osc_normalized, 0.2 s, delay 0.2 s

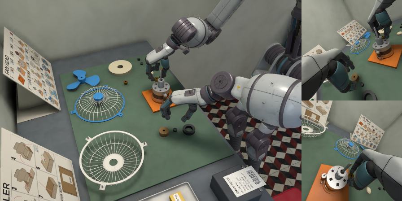R 553 -170 109, 0 1 -100, 93 -38 0, 7, tips 21 38 153, 24 78 155, 9 54 83. L 582 84 103, 17 -12 -98, -82 53 -21, 44, tips 21 -26 153, 34 -90 154, 9 -90 154. Base. Camera 943 701 844, -28 -68 -68, -92 40 -2

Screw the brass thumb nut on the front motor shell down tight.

[0.000, 0.000, 0.000, 0.005, 0.001, 0.467, 0.79, 0.001, -0.022, -0.003, -0.005, 0.022, 0.002, 0.000, 0.000, 0.000, 0.000, 0.000, 0.000, 0.000, 0.000, 0.000, 0.27, 0.000, 0.000, 0.000, 0.000, 0.000, 0.000, 0.000, 0.000, 0.000, 0.000, 0.000, 0.000]
